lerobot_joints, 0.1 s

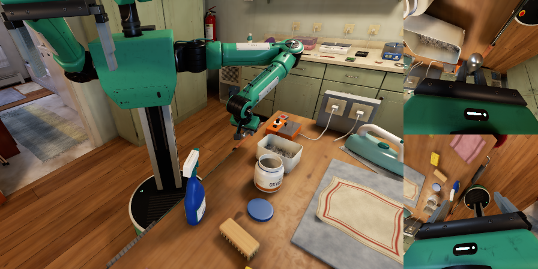R joints 134 -9 -132 35 -29 103 -146, 668 20 600, 0 0 -100, 0 -100 0, 110. L joints 89 85 -112 135 80 -106 13, 273 454 156, -41 35 -84, -63 -78 -1, 17. Torso joints 686. Camera 1055 204 699, -83 4 -56, 9 99 -6
{"right_j1.pos": 133.7, "right_j2.pos": -8.6, "right_j3.pos": -132.1, "right_j4.pos": 35.3, "right_j5.pos": -28.7, "right_j6.pos": 103.4, "right_j7.pos": -145.8, "right_grip.pos": 100, "left_j1.pos": 89.2, "left_j2.pos": 85.3, "left_j3.pos": -111.5, "left_j4.pos": 134.9, "left_j5.pos": 80.3, "left_j6.pos": -106.4, "left_j7.pos": 13.3, "left_grip.pos": 15, "t1.pos": 685.8}

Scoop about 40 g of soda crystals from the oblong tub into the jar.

{"right_j1.pos": 133.7, "right_j2.pos": -8.7, "right_j3.pos": -132.1, "right_j4.pos": 35.3, "right_j5.pos": -28.7, "right_j6.pos": 103.4, "right_j7.pos": -145.8, "right_grip.pos": 100, "left_j1.pos": 94.0, "left_j2.pos": 89.3, "left_j3.pos": -105.1, "left_j4.pos": 135.7, "left_j5.pos": 86.7, "left_j6.pos": -111.6, "left_j7.pos": 10.8, "left_grip.pos": 0, "t1.pos": 685.8}
